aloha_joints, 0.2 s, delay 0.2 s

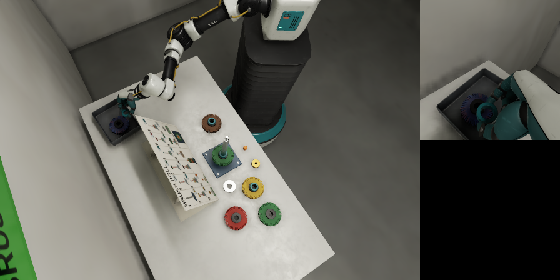R joints 11 61 85 14 -89 127, 412 -716 146, 42 -27 -87, -53 -85 0, 18, tips 15 24 124, 15 68 125, 7 45 62, -10 43 56, -22 42 51. Torso joints 287. Base. Camera 936 -361 1145, -37 2 -93, 0 100 2
[0.200, 1.064, 1.489, 0.247, -1.554, 2.214, 0.19, 0.015, 0.024, 0.124, 0.015, 0.068, 0.125, 0.007, 0.045, 0.062, -0.010, 0.043, 0.056, -0.022, 0.042, 0.051, 0.287, 0.000, 0.000, 0.000]

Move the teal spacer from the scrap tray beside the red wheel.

[0.201, 1.064, 1.492, 0.249, -1.558, 2.214, 0.03, 0.016, 0.037, 0.121, 0.017, 0.055, 0.122, 0.007, 0.044, 0.063, -0.010, 0.043, 0.055, -0.022, 0.042, 0.051, 0.287, 0.021, 0.040, -0.046]
